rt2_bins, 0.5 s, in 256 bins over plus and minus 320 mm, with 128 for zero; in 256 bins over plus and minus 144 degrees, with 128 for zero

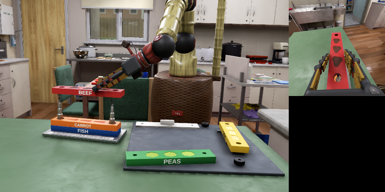R 675 -243 198, 5 -83 -55, -100 -5 -1, 55. Base. Camera 1574 143 363, -95 -23 -20, -24 97 3

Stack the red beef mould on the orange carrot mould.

0 128 125 127 128 128 128 170 128 128 128
